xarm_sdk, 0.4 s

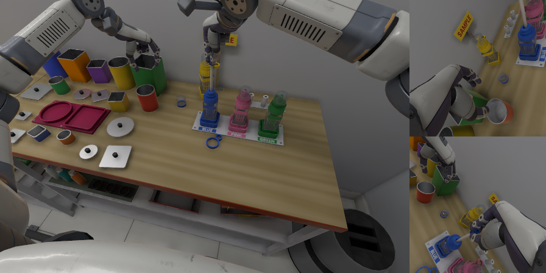R 615 113 265, 5 5 -100, 87 50 7, 3, tips 16 34 124, 24 50 126, 7 53 125, -10 42 58, -22 41 52. L 649 349 195, 1 0 -100, -76 65 0, 54, tips 15 -12 124, 24 -81 126, 6 -82 125, -10 -40 66, -22 -39 59. Base. Camera 122 17 539, 60 14 -78, 23 -97 0
right.set_servo_cartesian([615.0, 112.7, 265.2, 175.9, -0.9, 119.9])
right.set_gripper_position(27)
right.move_thumb(15.7, 33.8, 124.2)
right.move_index(23.5, 50.3, 125.7)
right.move_middle(6.7, 53.4, 125.0)
right.move_ring(-9.8, 41.8, 57.7)
right.move_little(-21.7, 41.3, 52.4)
left.set_servo_cartesian([649.1, 348.8, 194.5, -179.8, 0.4, -130.3])
left.set_gripper_position(479)
left.move_thumb(14.8, -12.4, 124.2)
left.move_index(23.7, -81.2, 125.8)
left.move_middle(5.9, -81.7, 125.5)
left.move_ring(-9.8, -40.4, 65.9)
left.move_little(-21.5, -39.0, 59.3)
base.move(0.0, 0.0, 0.0)

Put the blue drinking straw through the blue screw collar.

right.set_servo_cartesian([615.2, 112.7, 246.5, 176.3, -0.9, 119.9])
right.set_gripper_position(0)
right.move_thumb(16.7, 52.7, 118.2)
right.move_index(22.0, 43.2, 122.7)
right.move_middle(5.7, 45.8, 121.9)
right.move_ring(-9.9, 42.0, 57.5)
right.move_little(-21.2, 40.9, 52.7)
left.set_servo_cartesian([649.8, 348.9, 193.8, -179.9, 0.3, -130.3])
left.set_gripper_position(482)
left.move_thumb(14.4, -12.3, 124.3)
left.move_index(23.7, -81.7, 125.7)
left.move_middle(5.8, -81.9, 125.5)
left.move_ring(-9.8, -40.4, 65.1)
left.move_little(-21.3, -38.9, 59.4)
